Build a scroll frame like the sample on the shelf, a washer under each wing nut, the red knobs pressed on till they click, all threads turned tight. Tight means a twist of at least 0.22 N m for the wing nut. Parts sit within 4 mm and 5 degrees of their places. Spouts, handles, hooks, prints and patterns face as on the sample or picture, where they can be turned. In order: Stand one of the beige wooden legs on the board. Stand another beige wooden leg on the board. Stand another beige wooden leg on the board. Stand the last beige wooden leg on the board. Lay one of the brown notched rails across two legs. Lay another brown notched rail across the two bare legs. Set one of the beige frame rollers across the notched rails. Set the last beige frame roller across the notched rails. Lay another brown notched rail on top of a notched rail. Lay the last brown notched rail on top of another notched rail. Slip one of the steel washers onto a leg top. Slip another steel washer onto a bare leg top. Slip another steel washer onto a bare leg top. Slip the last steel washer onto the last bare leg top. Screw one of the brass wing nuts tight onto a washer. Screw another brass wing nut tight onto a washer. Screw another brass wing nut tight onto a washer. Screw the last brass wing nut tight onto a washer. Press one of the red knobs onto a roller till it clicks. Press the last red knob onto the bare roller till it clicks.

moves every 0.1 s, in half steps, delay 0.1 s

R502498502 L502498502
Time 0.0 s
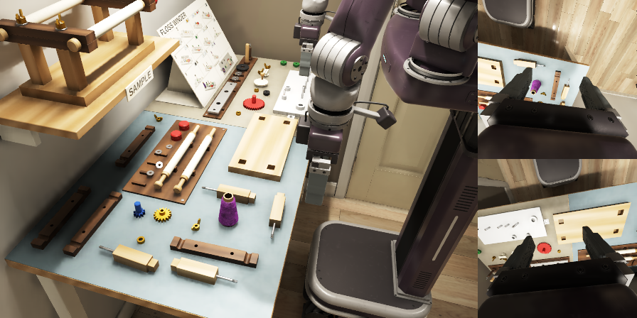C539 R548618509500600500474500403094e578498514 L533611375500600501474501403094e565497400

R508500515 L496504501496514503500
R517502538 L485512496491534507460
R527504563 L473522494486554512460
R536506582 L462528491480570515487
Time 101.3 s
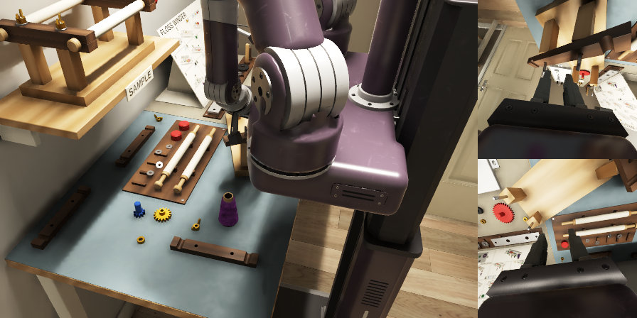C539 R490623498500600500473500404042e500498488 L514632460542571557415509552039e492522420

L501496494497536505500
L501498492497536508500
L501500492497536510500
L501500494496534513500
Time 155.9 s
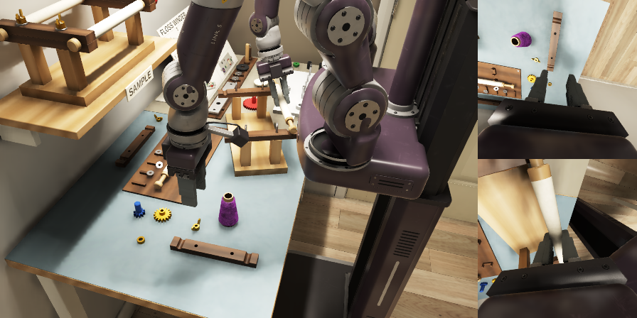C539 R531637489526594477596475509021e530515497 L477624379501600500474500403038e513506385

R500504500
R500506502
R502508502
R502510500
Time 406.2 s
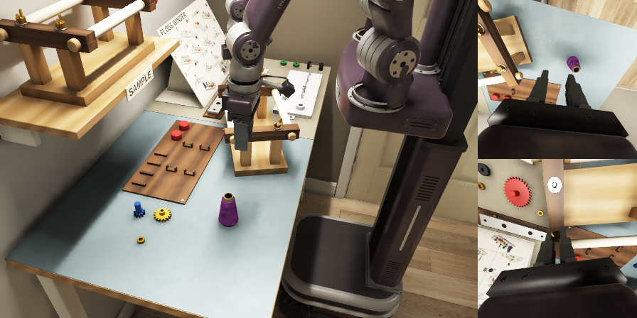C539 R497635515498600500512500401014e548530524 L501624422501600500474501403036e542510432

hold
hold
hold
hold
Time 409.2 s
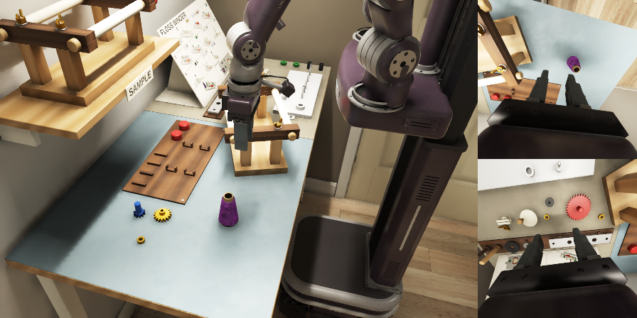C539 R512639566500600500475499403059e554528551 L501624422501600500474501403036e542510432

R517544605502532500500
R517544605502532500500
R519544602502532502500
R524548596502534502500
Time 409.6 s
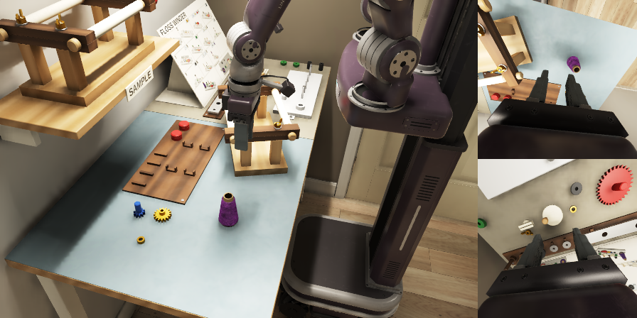C539 R516648588500600499454500411059e552537565 L501624422501600500474501403036e542510432

R525548589502532500500
R522546572502528500500
R519538548502522500500
R511522523502514500500
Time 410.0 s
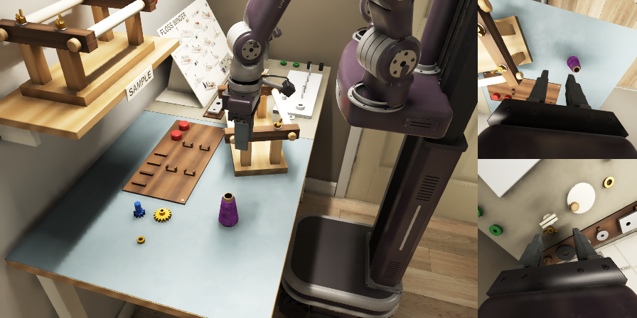C539 R520658606500600499435499424059e553547577 L501624422501600500474500403036e542510432

hold
hold
hold
hold
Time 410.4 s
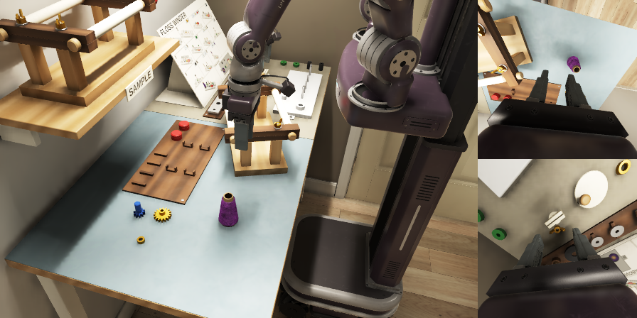C539 R522661609500600500431500428059e553550580 L501624422501600500474500403036e542510432

hold
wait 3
R502520498
R502540498500498500500
R502544500
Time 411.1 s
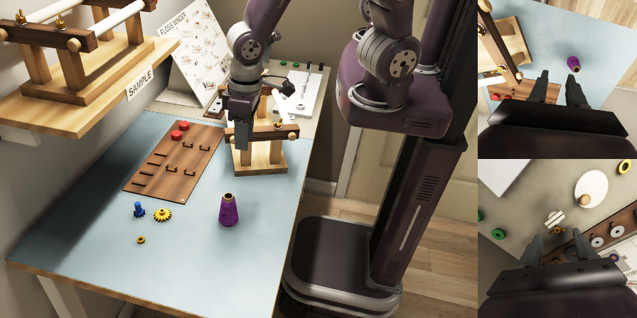C539 R522663609500600500431500428059e553551580 L501624422501600500474500403036e542510432

R502534500
R502518500
hold
hold
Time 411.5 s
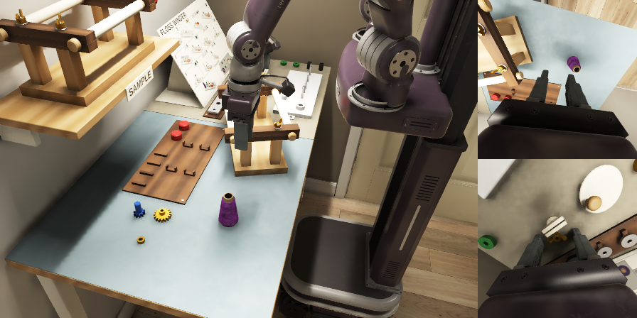C539 R522670609501600500431500427059e551557581 L501624422501600500474500403036e542510432

R502498498500500500460
R502498498500500500460
R502498500500500500460
R502498500500500502490
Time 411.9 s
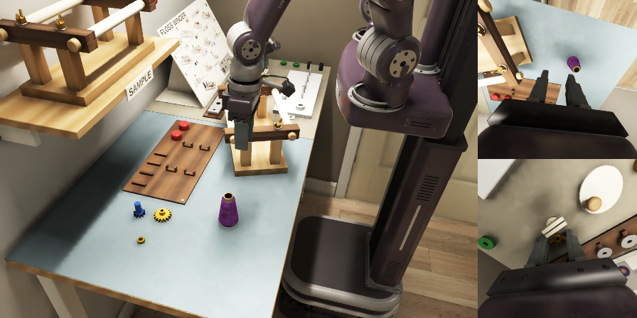C539 R522670609500600500431500427035e551557581 L501624422501600500474500403036e542510432

R502498500500500502490
R502498500500500500490
hold
hold
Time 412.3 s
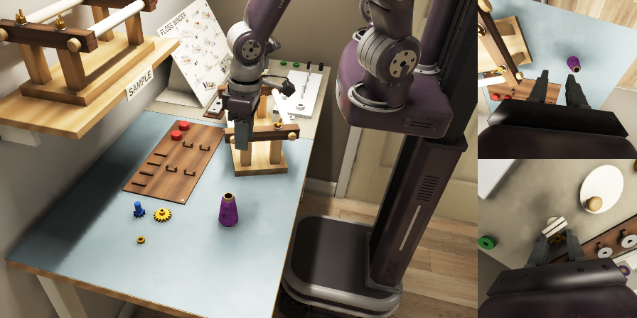C539 R522670609500600500431500427035e551557581 L501624422501600500474500403036e542510432

hold
hold
R502472498500496500500
R501442494502486502500
R501422476502460502500
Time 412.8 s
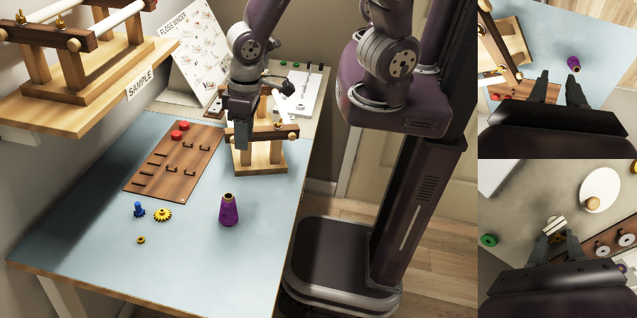C539 R522667609500600500433500426035e552555581 L501624422501600500474500403036e542510432

R501416453500432500500
R501418433500416498500
R501426419500412498500
R502436411500412498500
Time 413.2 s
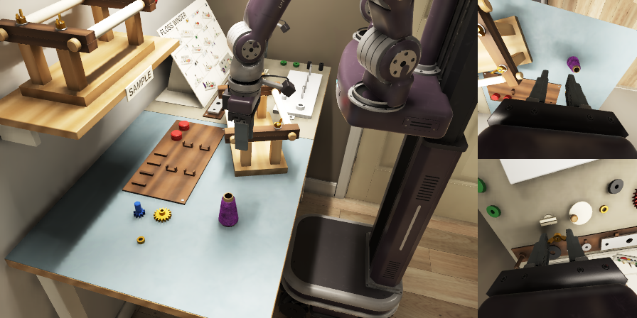C539 R522650598499600502476501403035e555540573 L501624422501600500474500403036e542510432

R501440409498412498500
R503446405498410498500
R502450403500408498500
R502454401500408498500
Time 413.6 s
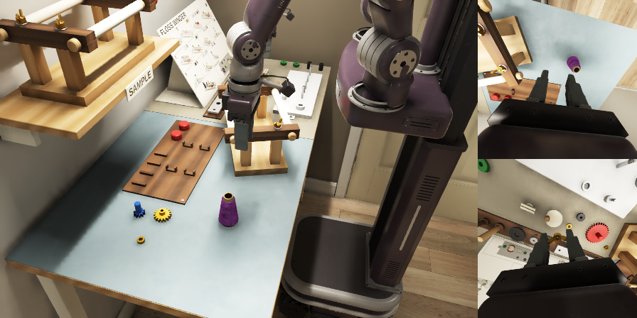C539 R522639579499600502539502408035e558527559 L501624422501600500474500403036e542510432

R500456401500406500500
R500460403500406502500
R501464405500408502500
R501468405500408502500
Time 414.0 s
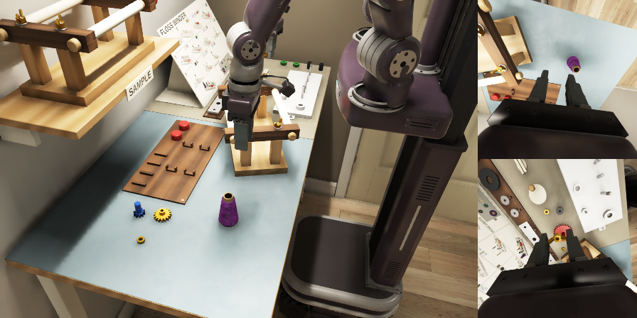C539 R521630559497600503588504452035e563519546 L501624422501600500474500403036e542510432

R501472407500406502500
R501476409500406502500
R500482411500406502500
R500488413500406502500
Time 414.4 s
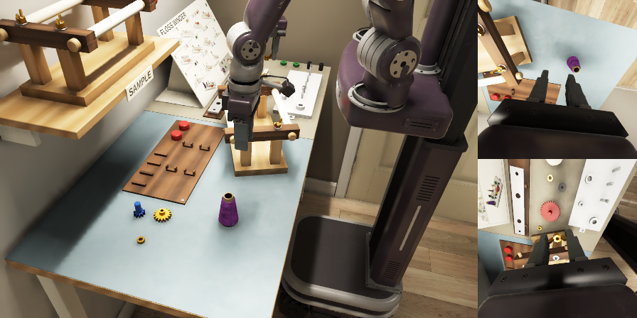C539 R521625540494600502598505517035e568514537 L501624422501600500474500403036e542510432

R500494417502408502500
R502506425502410498500
R503516435501414496500
R504528455501430494500
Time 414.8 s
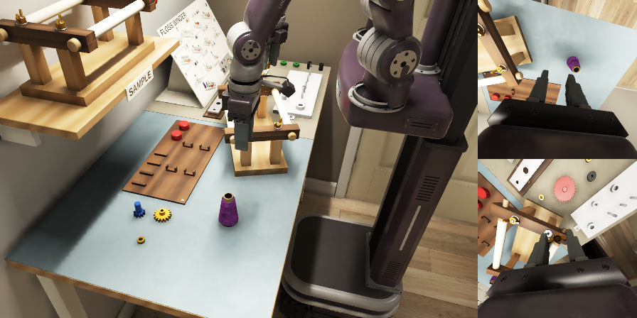C539 R521625523495600501567503574035e569514529 L501624422501600500474500403036e542510432

R503532475501448492500
R503522490499470494500
hold
hold
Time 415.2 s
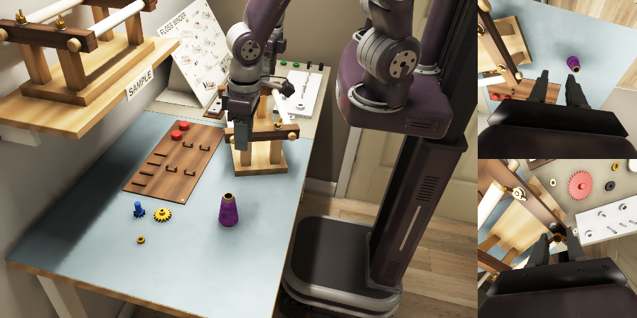C539 R521630518499600500541501591035e563518526 L501624422501600500474501403036e542510432

hold
hold
hold
R502500502
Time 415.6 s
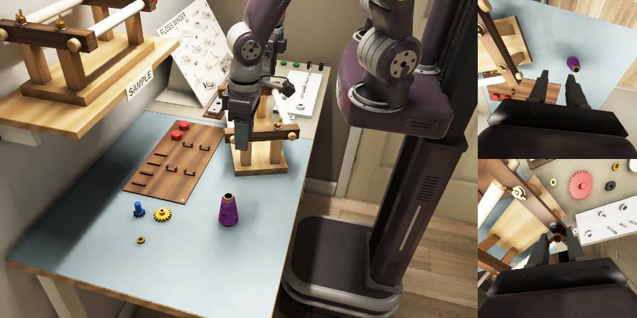C539 R521630518499600500541501591035e563518526 L501624422501600500474501403036e542510432

hold
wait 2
R500500502
R496500503
R492502501
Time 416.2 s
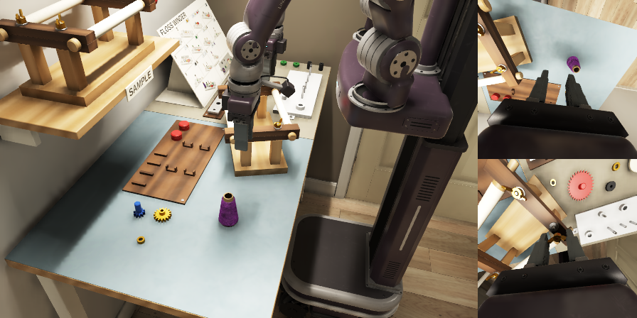C539 R521631519499600500541501591035e563518526 L501624422501600500474501403036e542510432

R492502501
R492502501
R492502501
R494502503
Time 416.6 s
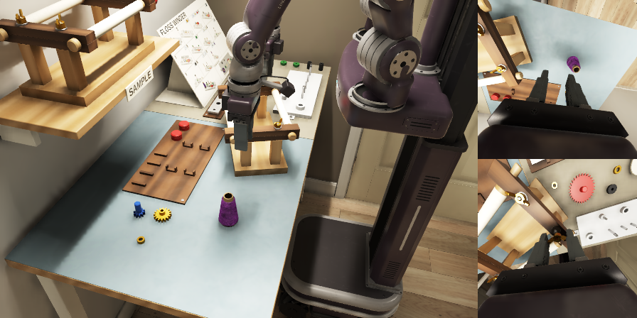C539 R519631519499600500541501591035e562519526 L501624422501600500474501403036e542510432

R496502503
R500502500
R502502500
R502502502
